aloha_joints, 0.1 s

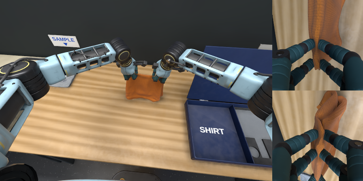R joints 74 23 -87 75 -113 63 54, 602 -57 1009, 32 17 -93, -95 0 -32, 2, tips 20 -6 130, 19 12 131, -19 8 132, -19 -8 132. L joints 73 25 -86 76 67 -64 51, 603 73 1009, 31 -17 -94, -95 0 -31, 0, tips 18 6 131, 19 -10 132, -19 -11 131, -19 8 130. Torso joints 846. Base. Head 6 54. Camera 129 7 1536, 58 6 -82, 10 -100 0
[1.274, 0.438, -1.498, 1.320, 1.175, -1.119, 0.898, 0.00, 0.018, 0.006, 0.131, 0.019, -0.010, 0.132, -0.019, -0.011, 0.131, -0.019, 0.008, 0.130, 1.286, 0.401, -1.519, 1.309, -1.975, 1.108, 0.937, 0.02, 0.020, -0.006, 0.130, 0.019, 0.012, 0.131, -0.019, 0.008, 0.132, -0.019, -0.008, 0.132, 0.846, 0.000, 0.000, 0.000, 0.100, 0.949]

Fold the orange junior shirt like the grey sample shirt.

[1.234, 0.521, -1.542, 1.499, 1.084, -1.089, 1.029, 0.00, 0.018, -0.023, 0.111, 0.019, 0.033, 0.097, -0.019, 0.030, 0.100, -0.019, -0.028, 0.101, 1.242, 0.479, -1.558, 1.488, -2.075, 1.085, 1.073, 0.00, 0.018, 0.022, 0.111, 0.019, -0.029, 0.100, -0.019, -0.034, 0.097, -0.019, 0.034, 0.097, 0.846, 0.000, 0.000, 0.000, 0.100, 0.947]
